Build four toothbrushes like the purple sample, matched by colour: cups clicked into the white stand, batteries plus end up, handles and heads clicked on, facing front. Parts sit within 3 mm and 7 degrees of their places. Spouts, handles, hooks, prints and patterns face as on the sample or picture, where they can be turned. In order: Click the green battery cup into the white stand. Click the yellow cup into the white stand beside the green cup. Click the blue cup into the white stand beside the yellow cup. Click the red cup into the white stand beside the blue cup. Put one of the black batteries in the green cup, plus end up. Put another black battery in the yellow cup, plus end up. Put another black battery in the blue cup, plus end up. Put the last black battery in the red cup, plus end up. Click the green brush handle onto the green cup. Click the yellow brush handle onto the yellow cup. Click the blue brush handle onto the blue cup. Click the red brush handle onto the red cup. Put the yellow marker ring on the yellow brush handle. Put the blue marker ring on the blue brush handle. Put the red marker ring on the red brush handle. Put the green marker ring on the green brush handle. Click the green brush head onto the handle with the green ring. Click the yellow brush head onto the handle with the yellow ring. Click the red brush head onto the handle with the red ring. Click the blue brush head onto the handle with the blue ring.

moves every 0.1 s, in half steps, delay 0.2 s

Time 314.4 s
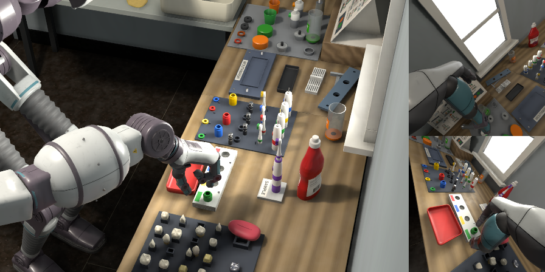C544 R487802535501600498592500540019t522531653i523587655m509554593e379734448 L552742687501600500416501554119t521513652i530370654m506370654e461762749

R527494610e597512540
R526496608e595518544
R526496608e594518549
R527498610e594520555
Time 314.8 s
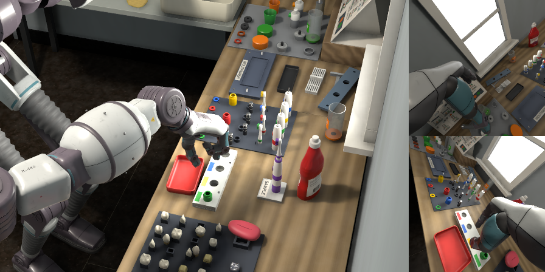C544 R493800558500600498592500540018t522531653i523585655m509554593e398736456 L553742688501600500416500554119t521513652i530370654m506370654e461762749

R527496610502500499500e593514560
R527498610e589518566
R528498607e587514570
R526498608e584514575
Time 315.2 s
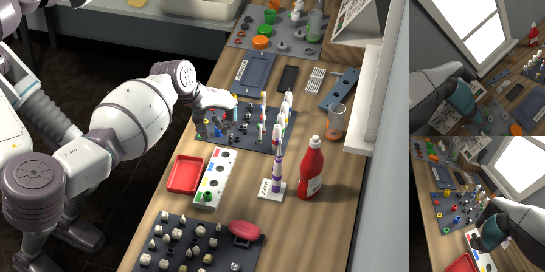C544 R498799577500600499592500540018t522531653i523585655m509554593e418740469 L553742688501600500416500554119t521513652i530370654m506370654e461762749

R526498608e580514580
R526498608e575514584
R526502608e571512584
R524506602502498499500e562514583
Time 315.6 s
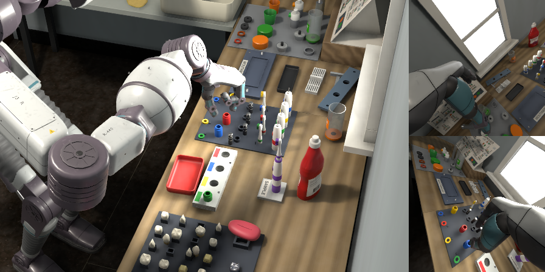C544 R504799603500600499592501540018t522531653i523585655m509554593e435742485 L553742688501600500416500554119t521513652i530370654m506370654e461762749

R520516587e548520574
R516526565502500499500e533522558
R509530538
R504530515
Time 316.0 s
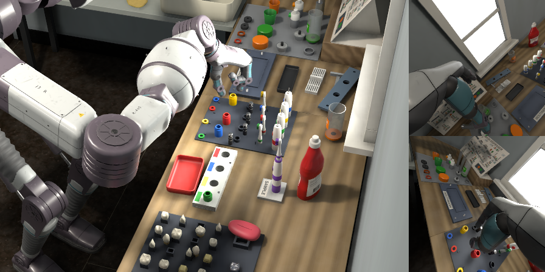C544 R508801620500600499591501540018t522531653i523585655m509554593e446745501 L553742688501600500416500554119t521513652i530370654m506370654e461762749

hold
R500506497
R500500500
hold
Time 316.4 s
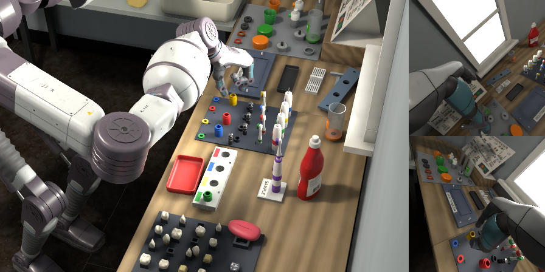C544 R509806623500600500592500540018t522531653i523585655m509554593e447748502 L553742687501600500416501554119t521513652i530370654m506370654e461762749

hold
hold
R500502500
R500506500
R498510501
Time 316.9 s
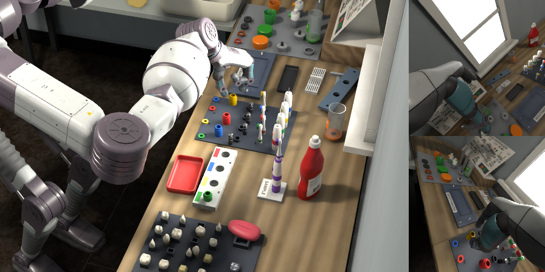C544 R509806623500600500592500540018t522531653i523585655m509554593e446749502 L553742688501600500416501554119t521513652i530370654m506370654e461762749

R498512501
R500512500
R500510500
R500510500
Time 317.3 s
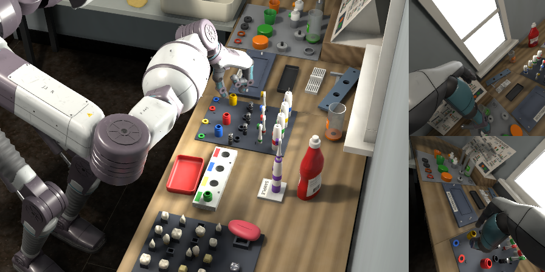C544 R509808623500600500592500540018t522531653i523585655m509554593e446750503 L553742688501600500416501554119t521513652i530370654m506370654e461762749

R500510500
R500512500
R500512500
R500510500
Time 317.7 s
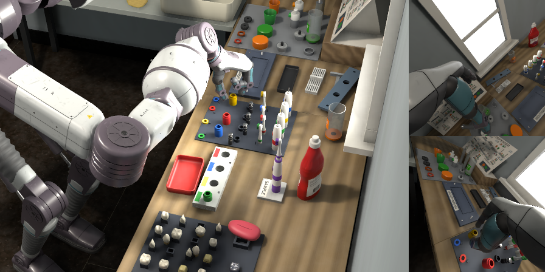C544 R509810623500600500592500540018t522531653i523585655m509554593e446752503 L553742688501600500416501554119t521513652i530370654m506370654e461762749

R500506500
hold
hold
hold
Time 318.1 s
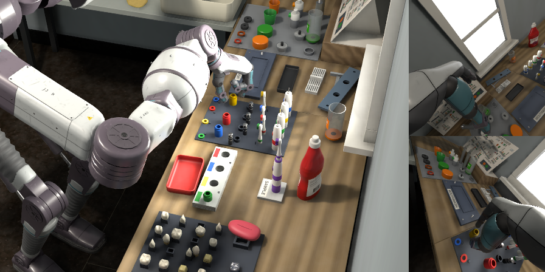C544 R509812623500600500592500540018t522531653i523585655m509554593e446752503 L553742688501600500416501554119t521513652i530370654m506370654e461762749

hold
R502500499t500502500i500499500
R500500497t500504500i501496500
R500500497t500505500
Rt499505500i500496500e502490499
Rt500504500i500496500
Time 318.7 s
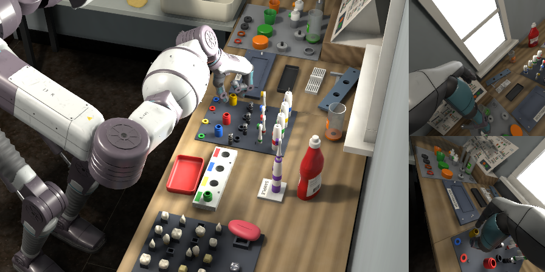C544 R509812623500600500592500540014t522534653i523582655m509554593e445752503 L553742688501600500416501554119t521513652i530370654m506370654e461762749

Rt500504500i500496500
Rt500504500i501496500
Rt500504500i501496500
Rt500505499i500495499m500500499
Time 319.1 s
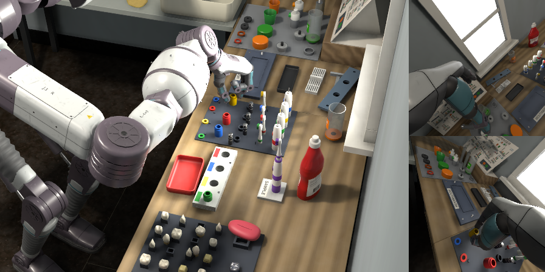C544 R509812623500600500592500540007t522538654i524578655m509554593e446751503 L553742688501600500416501554119t521513652i530370654m506370654e461762749

Rt501510497i501490497m500500496
Rt501515495i502486495
Ri502486495m500500496
Rt502516495i503484495m500500496
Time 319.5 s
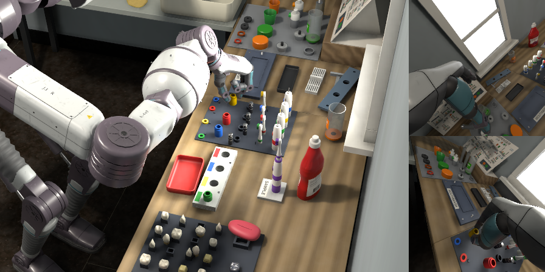C544 R509812623500600500592500540005t522540653i524576655m509555589e446751503 L553742688501600500416501554119t521513652i530370654m506370654e461762749

Rt502516495m500500496
Rm500500496
Rm500500496
R500498500
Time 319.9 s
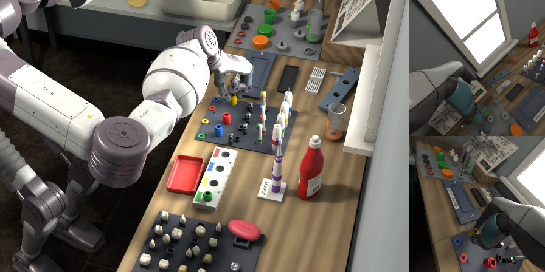C544 R509812623500600500592500540005t521540653i524576655m509555585e446751503 L553742688501600500416501554119t521513652i530370654m506370654e461762749

R500484500m500500496
R501468494
R498450474498500501500
R492444449m500501498
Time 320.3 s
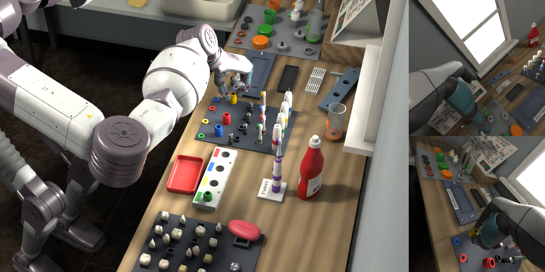C544 R509809623500600500592500540005t521540653i524576655m509555580e446750502 L553742688501600500416501554119t521513652i530370654m506370654e461762749

R487452422t502517495i502483495e464462432
R484472402e448468417
R482488393500500503500e438480417
R481496392t503517495e432486419
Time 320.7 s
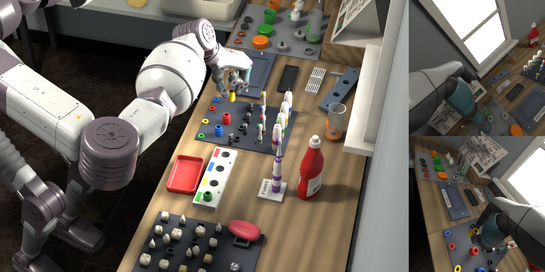C544 R507799608500600499592500540005t521540653i524576655m509556578e439743490 L553742688501600500416501554119t521513652i530370654m506370654e461762749

R483500390e427486422
R484502392e424486425
R483500390500500503500e421484432
R481502392e419484436
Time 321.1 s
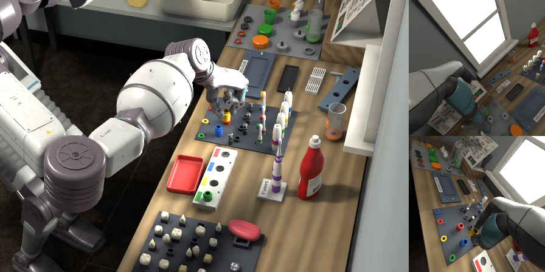C544 R503799585500600499592501540005t522540653i524576655m509556578e424740473 L553742688501600500416501554119t521513652i530370654m506370654e461762749

R483500390e417484440
R481504392e416488445
R482506393500500503500e418486451
R483510398e423486458
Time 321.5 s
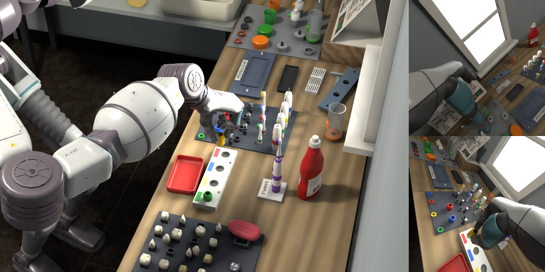C544 R499799563499600499592502540005t522540653i524576655m509556578e406737460 L553742688501600500416501554119t521513652i530370654m506370654e461762749

R487520412e436494468
R490528433
R494532459
R498530481498500501500
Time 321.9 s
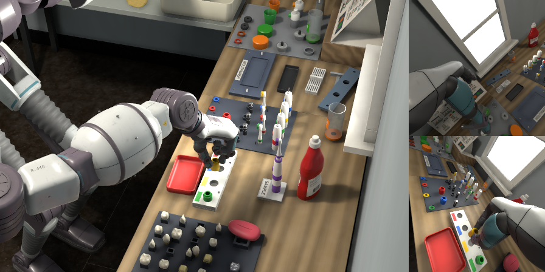C544 R496804543498600499591502540005t522540653i524576655m509556578e392736453 L553742687501600500416501554119t521513652i530370654m506370654e461762749

R499518496
hold
hold
R500500500
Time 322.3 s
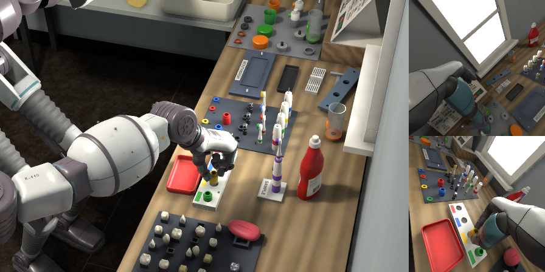C544 R496807542497600498591503540005t522540653i524576655m509556578e391738453 L553742688501600500416501554119t521513652i530370654m506370654e461762749

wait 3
R500502500
R502504499502500499500
R502506499
R500508500502500499500
R500510500
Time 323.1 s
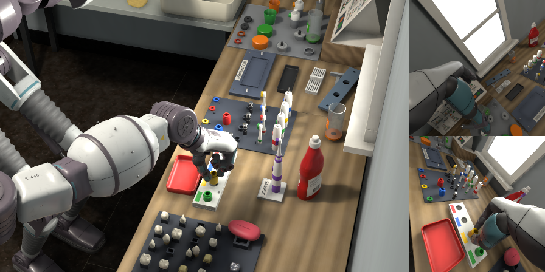C544 R496807542498600499591502540005t522540653i524576655m509556578e390739453 L553742688501600500416501554119t521513652i530370654m506370654e461762749

R500512500
R500512500
R500512500
R500508500
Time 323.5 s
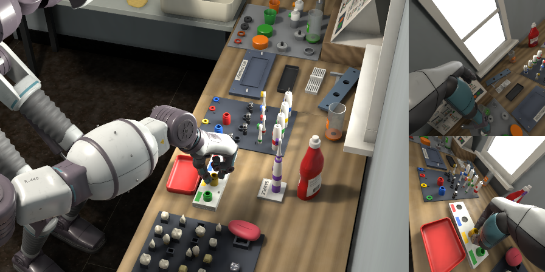C544 R496810542498600499591502540005t522540653i524576655m509556578e390740453 L553742688501600500416501554119t521513652i530370654m506370654e461762749

hold
hold
hold
R500502500
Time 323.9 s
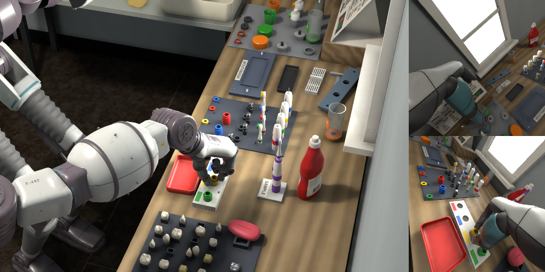C544 R496811542498600499591502540005t522540653i524576655m509556578e390741453 L553742688501600500416501554119t521513652i530370654m506370654e461762749

hold
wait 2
Rt501513497i502487496
Rt501504499i501496499
Rt500499500i500501500
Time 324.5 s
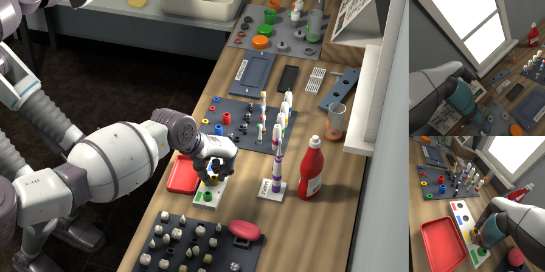C544 R496811542498600499591502540005t522540653i524576655m509556578e390741453 L553742688501600500416501554119t521513652i530370654m506370654e461762749

hold
Ri500501500
Rt500500499
Rt500497500i499503500
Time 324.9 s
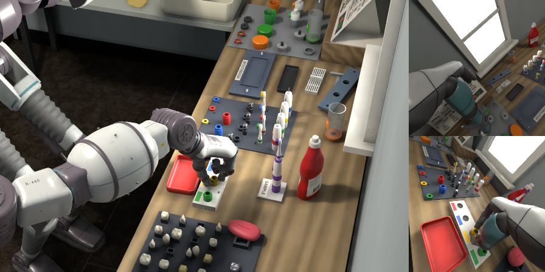C544 R496811542498600499591502540008t522538653i524578655m509556578e390741453 L553742688501600500416501554119t521513652i530370654m506370654e461762749

Rt500493500i499507500m500499504
Rt500493500m500498508
Rt500496500m500499509
Rm500500504
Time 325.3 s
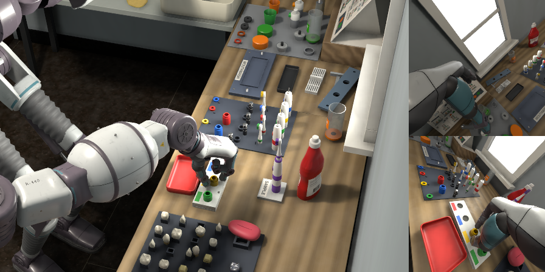C544 R496811542498600499591502540017t522532653i523585655m509554584e390741453 L553742688501600500416501554119t521513652i530370654m506370654e461762749

Rm500500503
R500498500m500500503
R500490500
R500482500m500500503
R497474500m500500503e500478497
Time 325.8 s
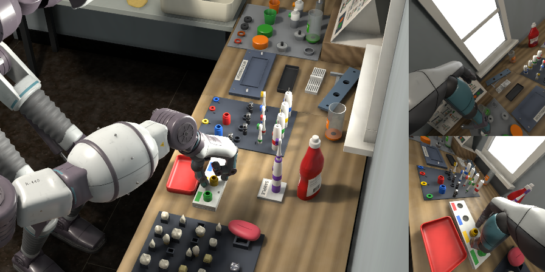C544 R496810542498600499591502540018t522531653i523585655m509554589e390741453 L553742688501600500416501554119t521513652i530370654m506370654e461762749

R493474498
R484480495m500501502
R473490490
R469498488
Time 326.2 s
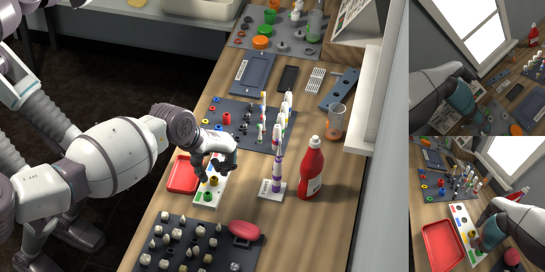C544 R494806542498600499591502540018t522531653i523585655m509554592e389737452 L553742688501600500416501554119t521513652i530370654m506370654e461762749

R473504490
R484508495
R494510499
R500512500
